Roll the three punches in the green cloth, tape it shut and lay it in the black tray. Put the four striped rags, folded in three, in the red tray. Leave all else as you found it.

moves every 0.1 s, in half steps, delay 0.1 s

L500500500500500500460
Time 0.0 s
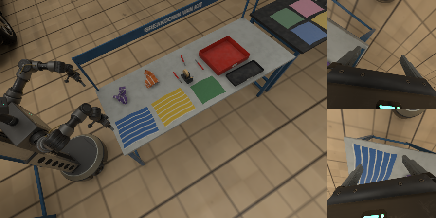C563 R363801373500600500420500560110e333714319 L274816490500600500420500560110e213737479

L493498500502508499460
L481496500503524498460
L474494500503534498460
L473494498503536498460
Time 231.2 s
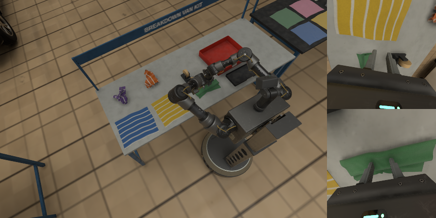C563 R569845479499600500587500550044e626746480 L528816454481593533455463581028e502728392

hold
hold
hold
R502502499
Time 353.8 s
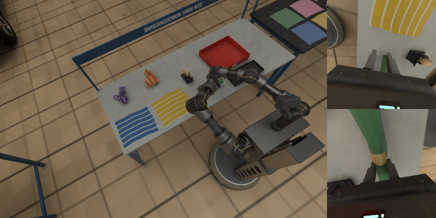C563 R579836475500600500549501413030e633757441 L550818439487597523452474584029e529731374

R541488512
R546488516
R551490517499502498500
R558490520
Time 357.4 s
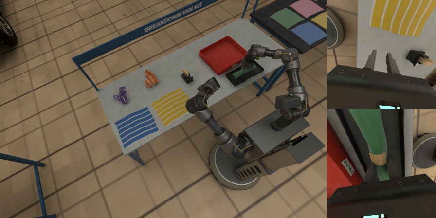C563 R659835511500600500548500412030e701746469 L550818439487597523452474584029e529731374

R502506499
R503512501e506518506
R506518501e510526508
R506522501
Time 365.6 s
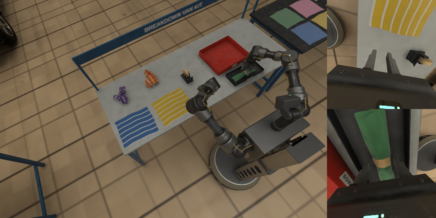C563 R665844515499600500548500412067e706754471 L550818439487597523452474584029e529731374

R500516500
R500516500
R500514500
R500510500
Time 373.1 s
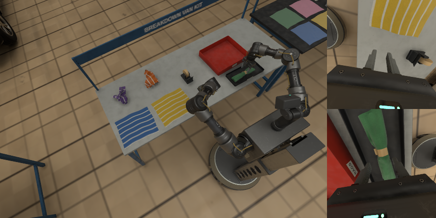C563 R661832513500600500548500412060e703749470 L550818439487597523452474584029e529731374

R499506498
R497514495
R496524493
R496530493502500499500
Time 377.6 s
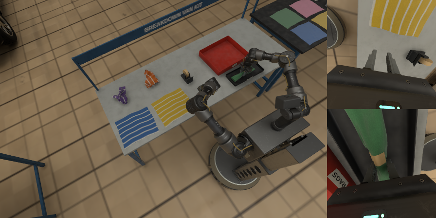C563 R660848512500600501548501412030e703758472 L550818439487597523452474584029e529731374

R495494503
R496492505
R498492504
R498490504
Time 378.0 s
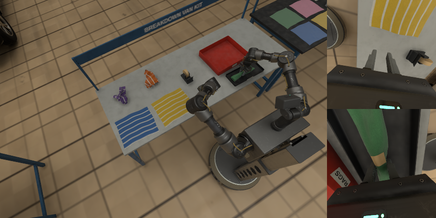C563 R659847513500600501548501412030e701758472 L550818439487597523452474584029e529731374

R498490504
R498490504
R498490501
R498490501
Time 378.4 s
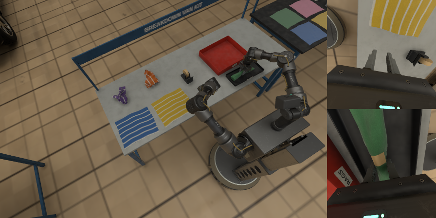C563 R658846514499600501548501412030e700758472 L550818439487597523452474584029e529731374

R499488498
R501486497
R502486496
R502486496
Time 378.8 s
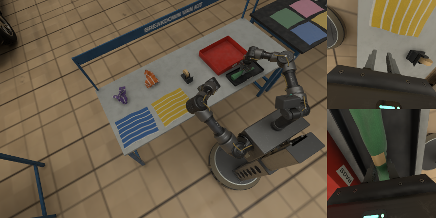C563 R658845514500600501548501412030e700757472 L550818439487597523452474584029e529731374

R501490494
R503494493
R505496490
R507496486
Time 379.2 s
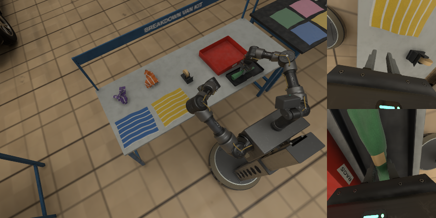C563 R659843514500600501548501412030e701756472 L550818439487597523452474584029e529731374

R510496482
R511496481e519490497
R510496482e515490497
R507496486
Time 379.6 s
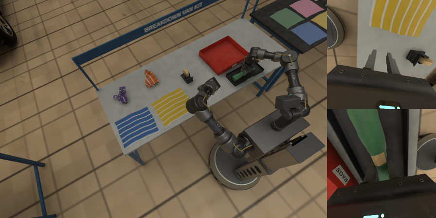C563 R661843510500600501548501412030e705755471 L550818439487597523452474584029e529731374

hold
hold
hold
R501498497
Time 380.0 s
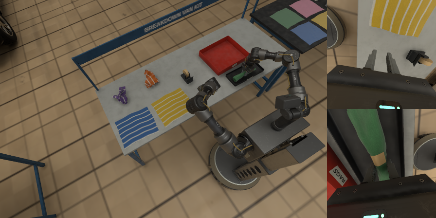C563 R662843509499600501548501412030e707754471 L550818439487597523452474584029e529731374

R501500497
R501504497
R501506497
R501504497
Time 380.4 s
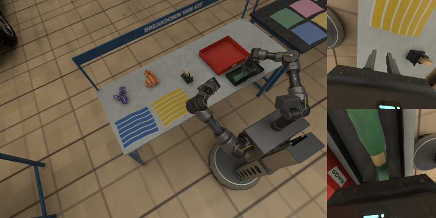C563 R662844508500600501548501412030e707755471 L550818439487597523452474584029e529731374

R502502499
R500502500
R498502501
R498500504
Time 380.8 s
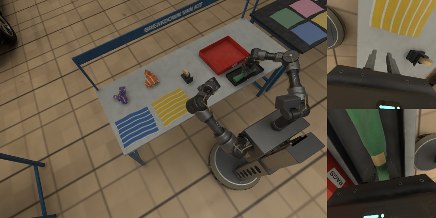C563 R662846508499600501548501412030e708756472 L550818439487597523452474584029e529731374

R498500504
R496500505
R496500505
R496498505
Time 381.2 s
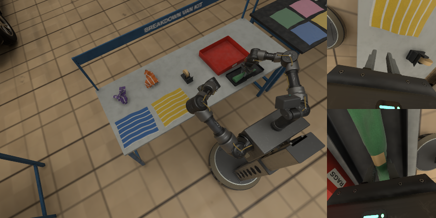C563 R661847510500600501548501412030e706756472 L550818439487597523452474584029e529731374

R496498505
R496498505
R496500505
R496500505
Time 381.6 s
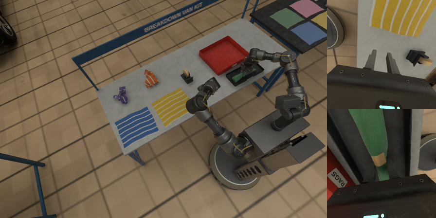C563 R660847511500600501548501412030e705757472 L550818439487597523452474584029e529731374

R497498507
R497498507
R496498505
R496498505
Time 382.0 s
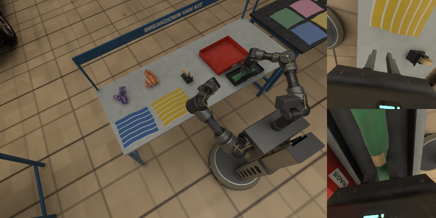C563 R660848512500600501548501412030e703757472 L550818439487597523452474584029e529731374

R496498505
R496498505
R496498505
R498498504
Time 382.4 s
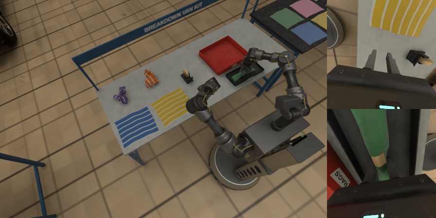C563 R659848513500600501548501412030e702758472 L550818439487597523452474584029e529731374

R499498503
hold
hold
hold
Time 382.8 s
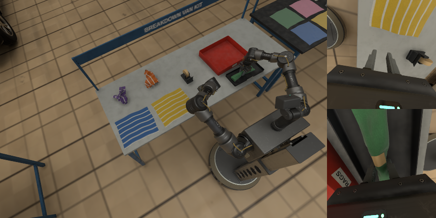C563 R659848514500600501548501412030e701758472 L550818439487597523452474584029e529731374

hold
R500500500
hold
R500502500
hold
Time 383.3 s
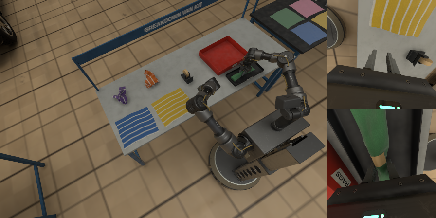C563 R659848514500600501548501412029e701758472 L550818439487597523452474584029e529731374

hold
R498502501
hold
hold
hold
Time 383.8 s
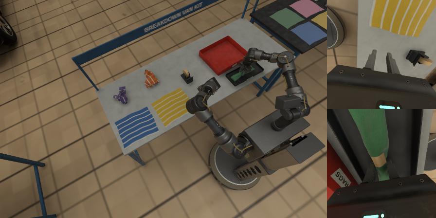C563 R659848514500600501548501412029e701759472 L550818439487597523452474584029e529731374

R499504498
hold
R500502500
R500502500497500499500
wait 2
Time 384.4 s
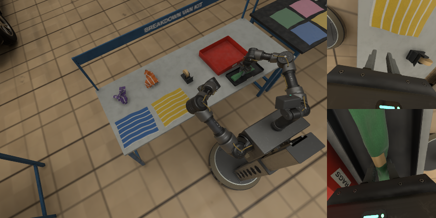C563 R659848514500600500548500412029e700759472 L550818439487597523452474584029e529731374

hold
hold
R500504500500500500531
hold
R500502500
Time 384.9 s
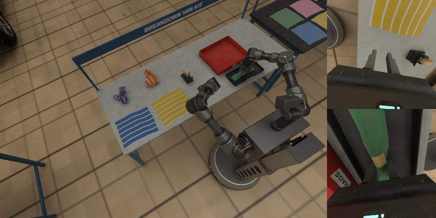C563 R659848514500600500547500412031e700759472 L550818439487597523452474584029e529731374

hold
hold
hold
hold
hold
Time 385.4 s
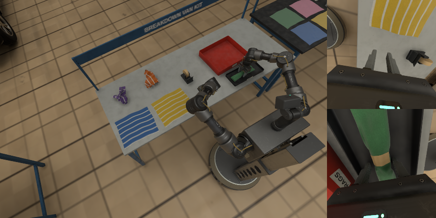C563 R659849514500600500548500412060e700759472 L550818439487597523452474584029e529731374

hold
R500498500
R500496500
R500494500
R499490498
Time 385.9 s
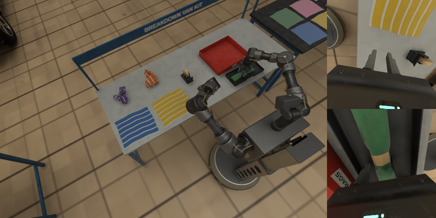C563 R659848514500600500548500412060e700759472 L550818439487597523452474584029e529731374

R499484498
R500480500
R500478500
R500474500501498502500
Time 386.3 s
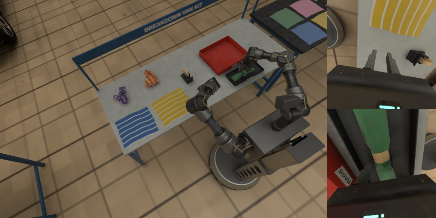C563 R659845514500600500548500412060e700757472 L550818439487597523452474584029e529731374

R500472500
R503470501500500500500
R503468501
R504468502
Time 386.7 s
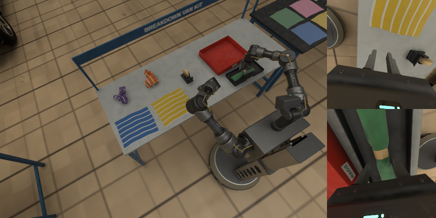C563 R659839514499600501548501412060e701754471 L550818439487597523452474584029e529731374

R503474501
R503484501
hold
hold
